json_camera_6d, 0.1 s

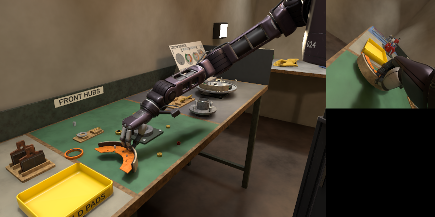R -96 117 699, -20 96 20, -76 -2 -65, 0, tips 13 34 103, 20 46 105, 5 46 105, -8 34 49, -18 33 44. Base. Camera 412, 0 -93 -36
{"arm": {"position": [-0.096, 0.117, 0.699], "rotation": [0.614, 0.282, -0.737, -0.763, -0.024, -0.646], "gripper": 0.000, "thumb": [0.013, 0.034, 0.103], "index": [0.020, 0.046, 0.105], "middle": [0.005, 0.046, 0.105], "ring": [-0.008, 0.034, 0.049], "little": [-0.018, 0.033, 0.044]}, "base": [0.000, 0.000, 0.000]}

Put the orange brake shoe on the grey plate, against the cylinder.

{"arm": {"position": [-0.095, 0.110, 0.699], "rotation": [0.635, 0.275, -0.722, -0.748, -0.016, -0.664], "gripper": 0.000, "thumb": [0.019, 0.071, 0.077], "index": [0.014, 0.023, 0.092], "middle": [0.003, 0.024, 0.090], "ring": [-0.008, 0.034, 0.047], "little": [-0.018, 0.034, 0.044]}, "base": [0.000, 0.000, 0.000]}
